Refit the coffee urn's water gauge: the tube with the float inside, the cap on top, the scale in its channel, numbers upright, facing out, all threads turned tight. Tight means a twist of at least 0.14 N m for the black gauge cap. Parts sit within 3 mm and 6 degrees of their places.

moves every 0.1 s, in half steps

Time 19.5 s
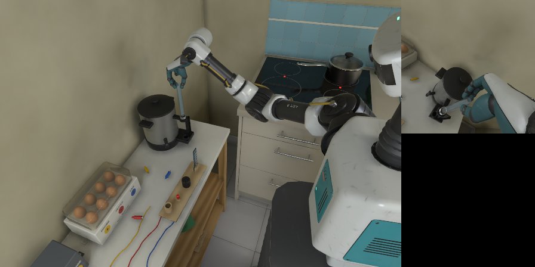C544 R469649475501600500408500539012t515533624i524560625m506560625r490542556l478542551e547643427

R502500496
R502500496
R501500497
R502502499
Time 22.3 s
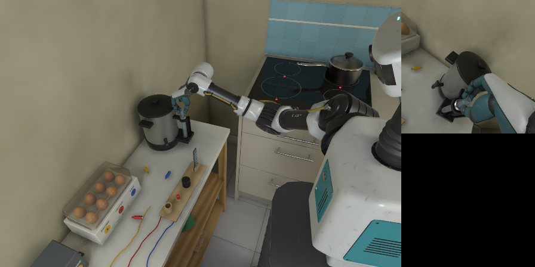C544 R470682475501600500408500539012t515533624i524560625m506560625r490543556l478542551e556655423

R502496496
R502498496
R501500495
R501500495
R502500496
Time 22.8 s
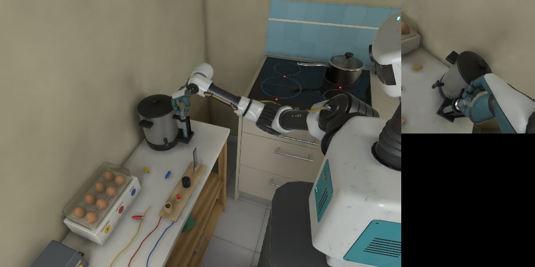C544 R470682474501600500408500539012t515533624i524560625m506560625r490543556l478542551e556656422

R501500497
R501500497
R501498495
R501498495
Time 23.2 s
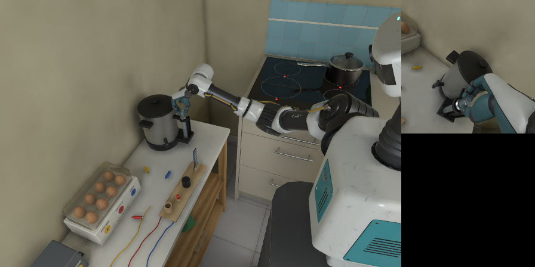C544 R470683474501600500408500539012t515533624i524560625m506560625r490543556l478542551e556656422

R502500496
R501502497
R501504497
R501504497
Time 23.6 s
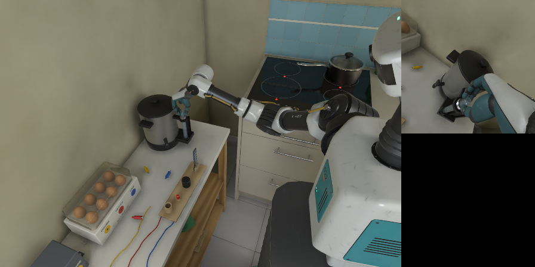C544 R470684474501600500408500539012t515533624i524560625m506560625r490543556l478542551e556656422

R502506496
R502506496
R501504497
R501502497
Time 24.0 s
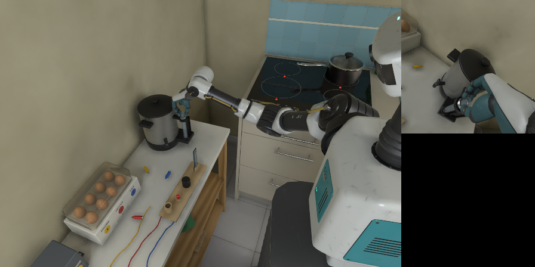C544 R470686474500600500408500539012t515533624i524560625m506560625r490543556l478542551e556657422

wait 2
Rt501507498i499497499m500497498
Rt500499500i500499500m500499500
Rt500498500i500502500m500502500
Rt500496500i500504500m500504500
Rt500492500i500509500m500509500r500499502l500499501
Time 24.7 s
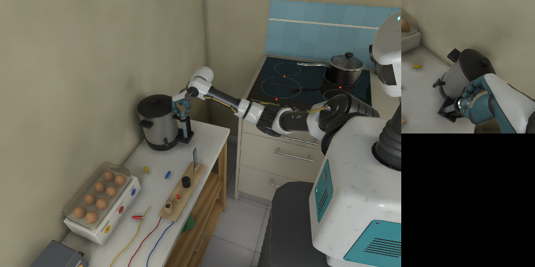C544 R470686474500600500408500539017t515530624i524562625m506562624r490543556l478542551e556657422

Rm500510501r500498506l501497503
Rm500509501r500499504l501498505
Rt500499500m500502501r500499503
Rr500499505l500500502
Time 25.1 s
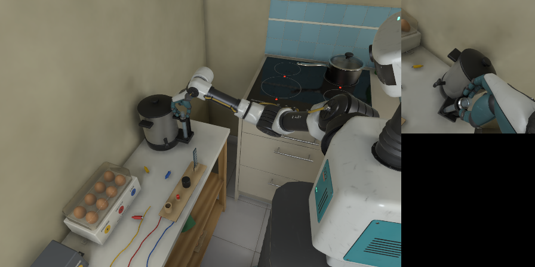C544 R470686474501600500408500539032t515524624i524569625m506571625r490541560l479539555e556657421

Rl500500502
Rr500500504
Rl500500502
hold
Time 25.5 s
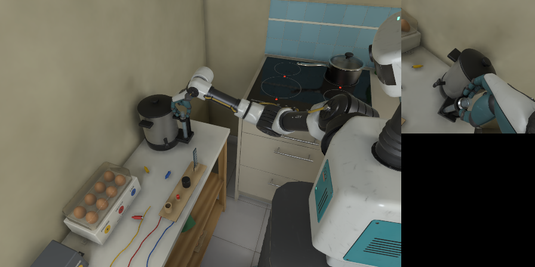C544 R470686474501600500408500539032t515524624i524569625m506570626r490540566l478539558e556657421

R502492496l500500502
R502476496
R502462492500498500500
R500472465500492500500
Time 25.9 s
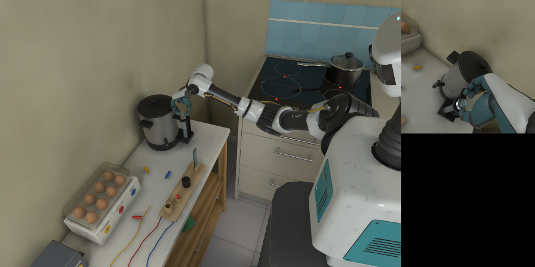C544 R470682474500600500408500538032t515524624i524570625m506570626r490540566l478539559e556656422

R497498432500486500500
R496528407500480500500
R496540400500478500500
R495548398500478500500
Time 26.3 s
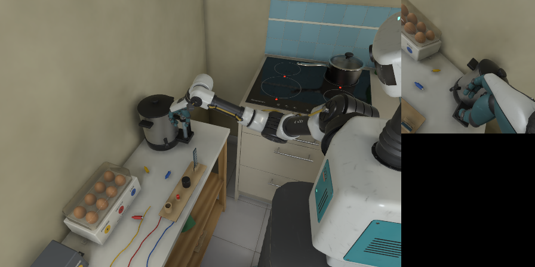C544 R469688456501600501403500526032t515524624i524570625m506570626r490540566l478539559e560662418

R495550398500478500500
R495550398498478501500
R495550398498478501500
R495550398500480500500
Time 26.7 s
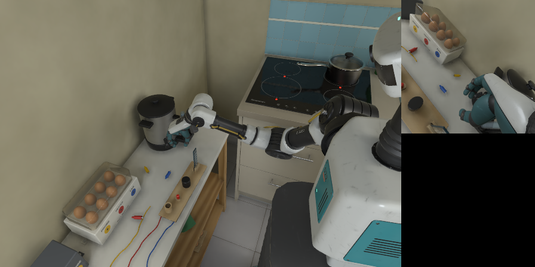C544 R467699436500600500401500511032t515524624i524570625m506570626r490540566l478539559e562672407

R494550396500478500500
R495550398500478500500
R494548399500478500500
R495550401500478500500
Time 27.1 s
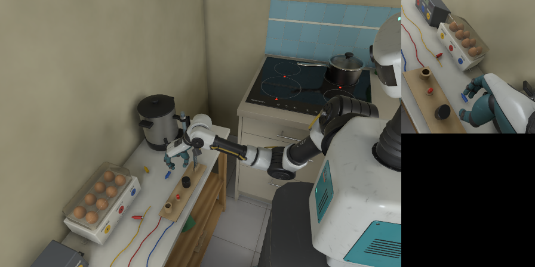C544 R466709416500600501400500496032t515524624i524570625m506570626r490540566l478539559e561680392

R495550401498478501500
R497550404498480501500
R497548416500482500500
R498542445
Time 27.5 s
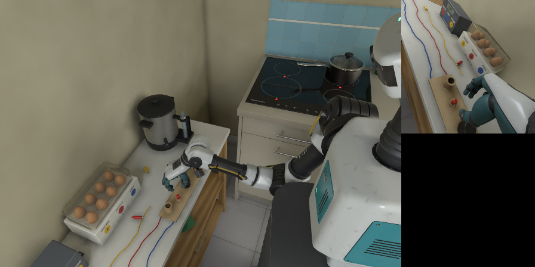C544 R464720398500600500402500482032t515524624i524570625m506570626r490540566l478539559e560685376

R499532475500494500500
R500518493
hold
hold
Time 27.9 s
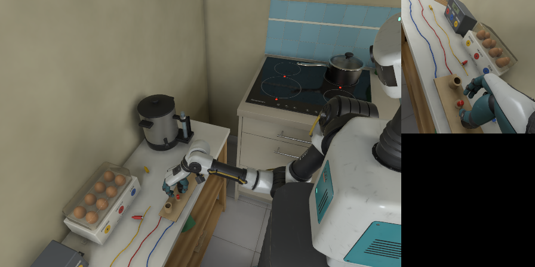C544 R464724397500600500402500481032t515524624i524570625m506570626r490540566l478539559e560685373

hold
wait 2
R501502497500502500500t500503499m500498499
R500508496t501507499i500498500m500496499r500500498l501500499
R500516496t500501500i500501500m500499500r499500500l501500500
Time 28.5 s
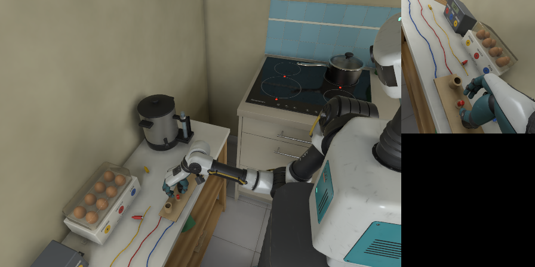C544 R464725396500600500402500482028t515527624i524569625m506569625r490540565l479539559e560685373

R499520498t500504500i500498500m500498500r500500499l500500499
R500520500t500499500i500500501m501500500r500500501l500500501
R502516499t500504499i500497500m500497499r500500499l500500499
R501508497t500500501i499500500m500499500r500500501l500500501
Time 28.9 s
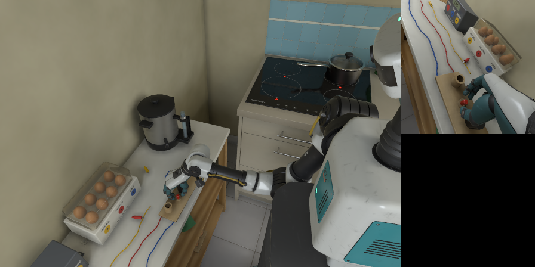C544 R464729396500600500402500482024t515529624i524568626m507567625r490540565l479539559e560685372

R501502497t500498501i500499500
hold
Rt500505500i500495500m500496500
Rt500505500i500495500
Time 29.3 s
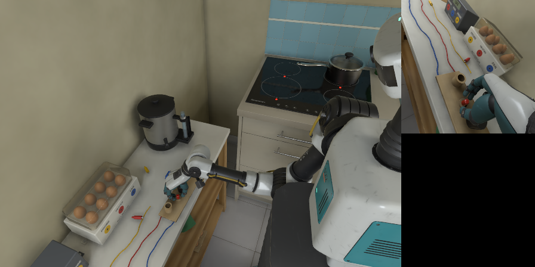C544 R464730396500600500402500482020t515530625i524565626m506564625r490540566l478539560e560685372

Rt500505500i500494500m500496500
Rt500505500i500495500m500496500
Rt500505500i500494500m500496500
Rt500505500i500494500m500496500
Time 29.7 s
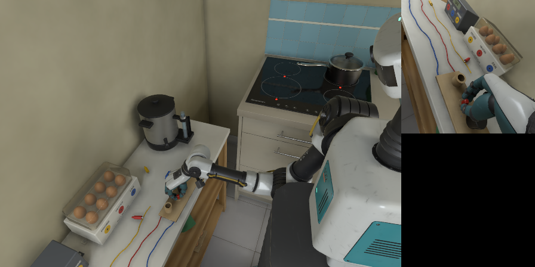C544 R464730396500600500402500482008t515536625i524558626m506560625r490540566l478539560e560685372

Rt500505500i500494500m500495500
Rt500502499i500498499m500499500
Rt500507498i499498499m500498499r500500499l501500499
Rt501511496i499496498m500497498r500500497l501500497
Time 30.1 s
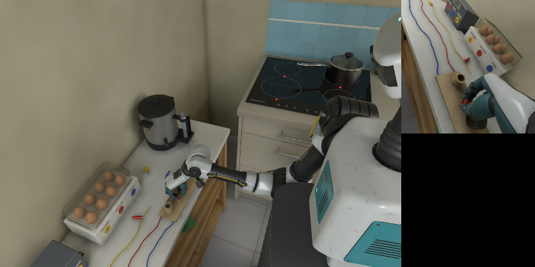C544 R464729396500600500402500482006t515537625i524556626m506559625r490540565l479539559e560685372

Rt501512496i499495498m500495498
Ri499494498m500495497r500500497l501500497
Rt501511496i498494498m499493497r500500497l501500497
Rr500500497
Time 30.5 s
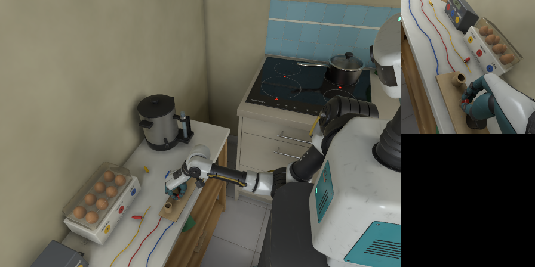C544 R464730396500600500402500482004t515538624i524556626m506558625r490540561l479539555e560685372

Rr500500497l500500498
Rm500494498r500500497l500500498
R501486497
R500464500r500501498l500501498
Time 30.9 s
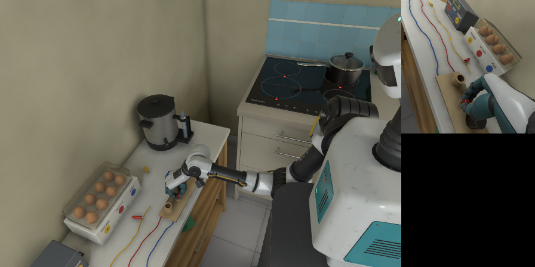C544 R464728396500600500402500482004t515538624i523556626m506558625r491540558l479539553e560685372

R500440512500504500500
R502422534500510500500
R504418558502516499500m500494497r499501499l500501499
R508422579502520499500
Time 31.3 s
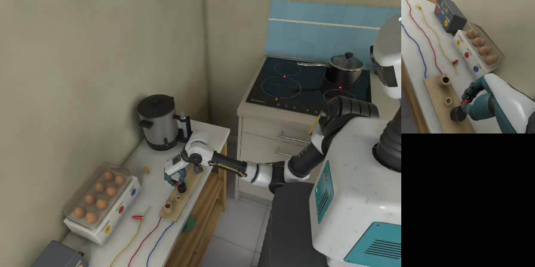C544 R465714405500600500401500489004t515538624i523556626m506558625r490541557l479541551e560684378

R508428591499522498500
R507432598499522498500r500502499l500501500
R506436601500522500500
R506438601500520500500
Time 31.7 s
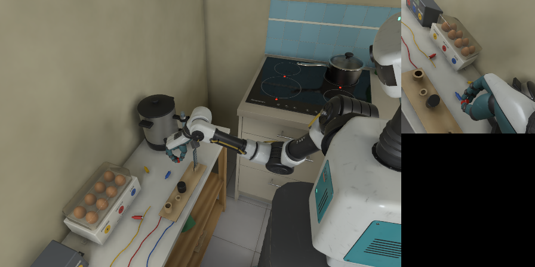C544 R466701425500600500400500505004t515538624i523556626m506558625r490543556l478542551e560678396

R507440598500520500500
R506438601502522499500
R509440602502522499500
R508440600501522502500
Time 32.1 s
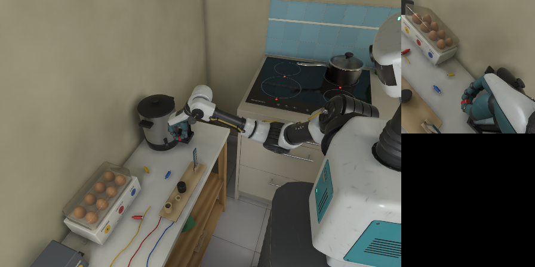C544 R468689446501600500402501519004t515538624i523556626m506558625r490543556l478542551e561669411

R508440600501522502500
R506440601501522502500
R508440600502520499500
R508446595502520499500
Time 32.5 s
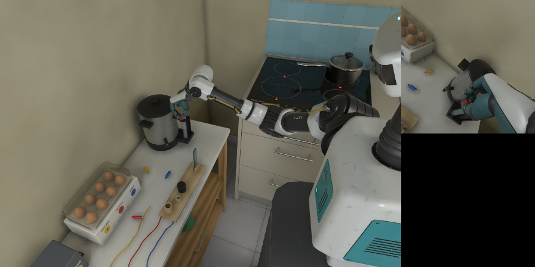C544 R469678466501600500406501533004t515538624i523556626m506558625r490543556l478542551e558658421

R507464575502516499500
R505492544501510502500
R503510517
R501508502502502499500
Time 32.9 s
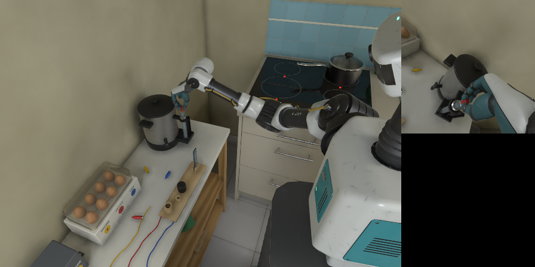C544 R470677475500600500408500539004t515538624i523556626m506558625r490543556l478542551e556654424

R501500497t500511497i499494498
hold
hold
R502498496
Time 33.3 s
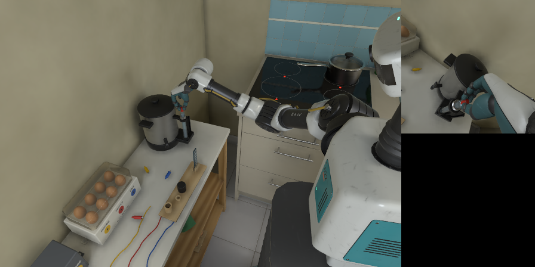C544 R470678475501600500408501539004t515538625i523556625m506558625r490543556l478542551e555654424

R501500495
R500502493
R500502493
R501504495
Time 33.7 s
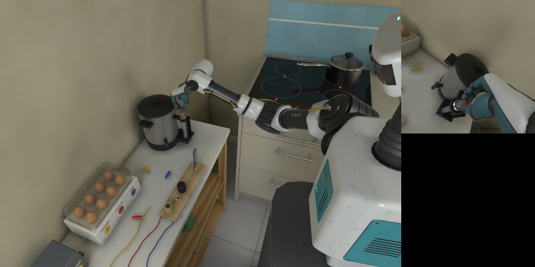C544 R470679474501600500408501539004t515538625i523556625m506558625r490543556l478542551e555655423

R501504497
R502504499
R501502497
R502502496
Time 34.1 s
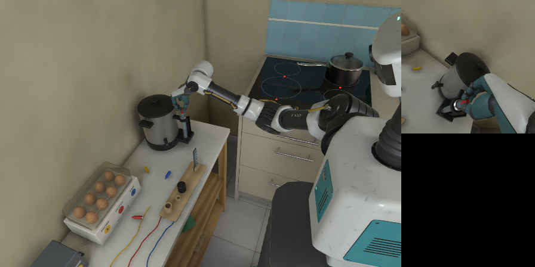C544 R470680474501600500408501539004t515538625i523556625m506558625r490543556l478542551e555655423

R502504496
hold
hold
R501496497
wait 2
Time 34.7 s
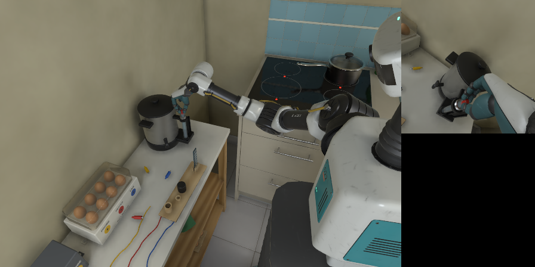C544 R470681474501600500408501539004t515538625i523556625m506558625r490543556l478542551e556655423

Rt500508497i499496499m500495498
Rt500503499i500499499m500498499
Rt500499500i500501500m500501500
Rt500497500i500503500m500503500
